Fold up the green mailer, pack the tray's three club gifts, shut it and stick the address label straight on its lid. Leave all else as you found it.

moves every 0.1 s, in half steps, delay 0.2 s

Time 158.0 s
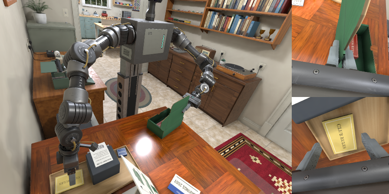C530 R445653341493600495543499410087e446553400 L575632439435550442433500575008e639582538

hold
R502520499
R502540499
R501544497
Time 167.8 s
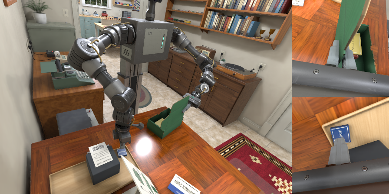C530 R491656379502600501540500408000e447548399 L576632439435550442433500574008e639582538

R500526500
R500518500
R500510500
R502506499
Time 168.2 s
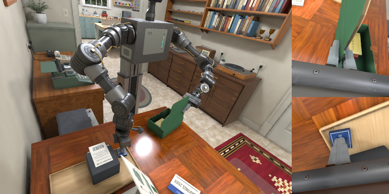C530 R491661379501600501540500408000e448551399 L576632439435550442433500574008e639582538

R504502491
R510502481
R512502476
R512500476
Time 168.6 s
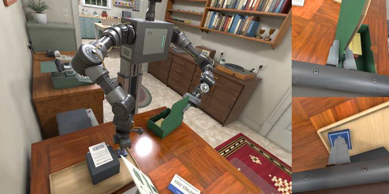C530 R492662378502600501540500408000e451552399 L575632439436550442433500574008e639582538

R508492485
R503480494500500500521
R500476500499502498500
R498480501501504497540
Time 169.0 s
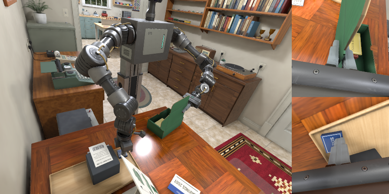C530 R494660374501600501540500408000e453551399 L576632439435550442433500575008e639582538

R498484501501504497529
R500486500501504497536
R500486500501504497500
R501486502501504497500
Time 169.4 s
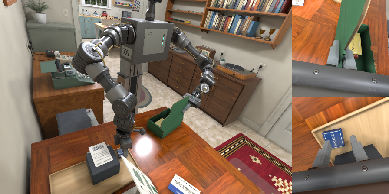C530 R494657374503600501538500408048e450550399 L576632439435550442433500575008e639582538

R501490502
Re502490499
hold
hold
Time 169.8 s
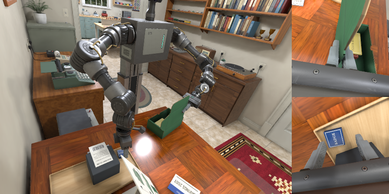C530 R494655374505600502536500407064e449548399 L576632439435550442433500575008e639582538

R501526515502502499494
R503548528
R504544520
R505524504
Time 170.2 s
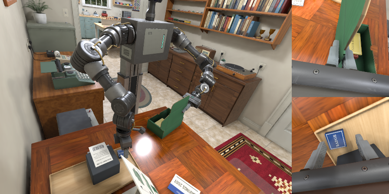C530 R494658376505600502535500406064e449549399 L576632439435550442433500574008e639582538

R503514496
R502510495
R501508497
hold
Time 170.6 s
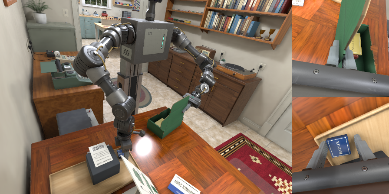C530 R495664377505600502535500406058e451553399 L576632439435550442433500575008e639582538

R500502500
R500500500500500500480
hold
hold
hold
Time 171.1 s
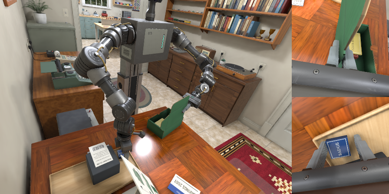C530 R495665377505600502535500406058e452554399 L576632439435550442433500575008e639582538

hold
hold
R500498500500500500493
R500484500
R500466500
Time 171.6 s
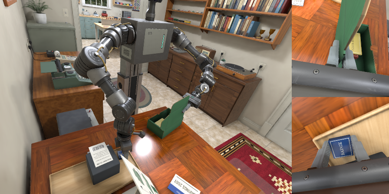C530 R495665377505600502535500406044e452554399 L576632439435550442433500575008e639582538

R500444500
R500434500
R498454501
hold
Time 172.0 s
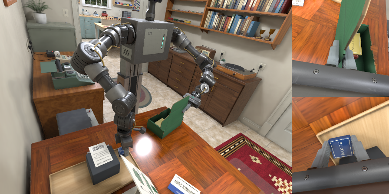C530 R495656377505600502535500406044e449550399 L576632439435550442433500575008e639582538

hold
R502500499
R506498506
R526488536498488501500
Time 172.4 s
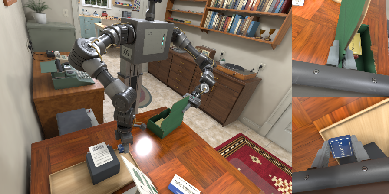C530 R495652377505600502535500406044e447547399 L576632439435550442433500575008e639582538

R548478570498476501500e524482494
R560472584500470500500
R562472587500470500500
R560474588501470502500
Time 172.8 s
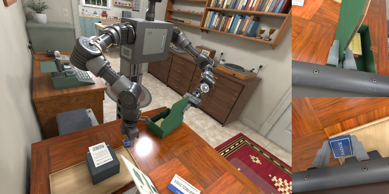C530 R503648389505600502548500412044e451544398 L575632439435550442433500574008e639582538

R559476586503470501500
R563478585502474499500e563490496
R566482583500480500500e576492498
R573488579500486500500e590498503
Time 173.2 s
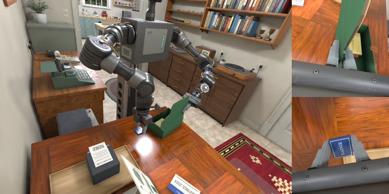C530 R515644404504600503564500423044e459543397 L575632439435550442433500574008e639582538

R577494577502492499500e592506508
R579496573500496500500e598508514
R579498573e601506519
R579500572e599508525
